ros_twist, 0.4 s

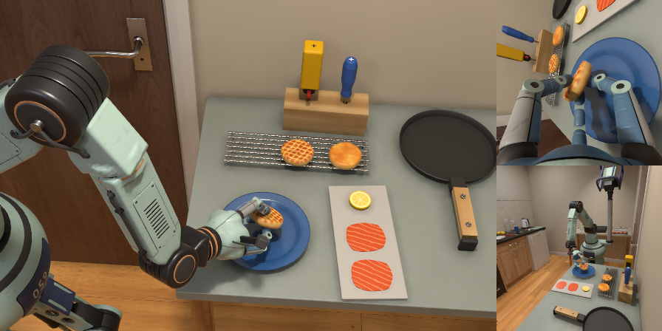R 493 122 62, 53 72 -45, -26 -37 -89, 20, tips 0 -20 145, 14 9 144, -15 9 145. Base. Camera 560 -564 1039, -9 64 -76, 99 14 0

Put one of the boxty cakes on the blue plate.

twist: {linear: {x: -0.002, y: 0.000, z: -0.016}, angular: {x: 0.00, y: 0.00, z: 0.00}}
gripper: {position: 0.016}
thumb: {thumb_x: 0.000, thumb_y: 0.000, thumb_z: 0.000}
index: {index_x: 0.000, index_y: 0.000, index_z: 0.000}
middle: {middle_x: 0.000, middle_y: 0.000, middle_z: 0.000}
cmd_vel: {linear: {x: 0.000, y: 0.000}, angular: {z: 0.000}}
